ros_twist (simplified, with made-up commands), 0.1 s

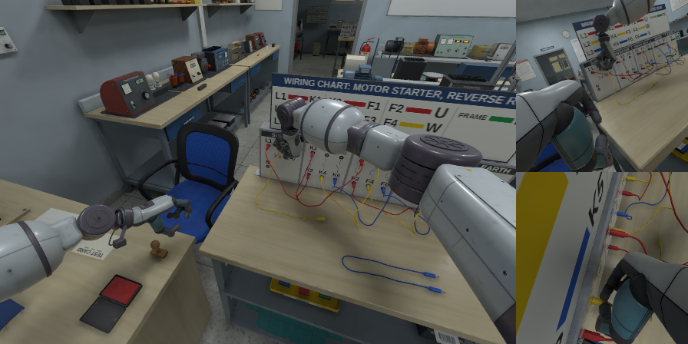R 986 -96 995, 55 49 -67, -27 -65 -71, 0, tips 21 44 133, 27 69 136, 9 56 78. L 648 256 920, 19 -45 -87, -74 52 -43, 13, tips 24 -35 133, 26 -82 136, 9 -55 93. Base. Head 0 38. Camera 159 1 1520, 79 0 -61, 0 -100 0

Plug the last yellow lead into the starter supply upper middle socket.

right_twist: {linear: {x: 0.016, y: -0.008, z: -0.002}, angular: {x: 0.00, y: 0.00, z: 0.00}}
right_gripper: {position: 0.000}
right_thumb: {thumb_x: -0.011, thumb_y: 0.004, thumb_z: -0.011}
right_index: {index_x: 0.000, index_y: 0.002, index_z: 0.012}
right_middle: {middle_x: 0.000, middle_y: 0.000, middle_z: 0.000}
left_twist: {linear: {x: 0.000, y: 0.000, z: 0.000}, angular: {x: 0.00, y: 0.00, z: 0.00}}
left_gripper: {position: 0.013}
left_thumb: {thumb_x: 0.000, thumb_y: 0.000, thumb_z: 0.000}
left_index: {index_x: 0.000, index_y: 0.000, index_z: 0.000}
left_middle: {middle_x: 0.000, middle_y: 0.000, middle_z: 0.000}
cmd_vel: {linear: {x: 0.000, y: 0.000}, angular: {z: 0.00}}
head: {pan: 0.00, tilt: 0.00}
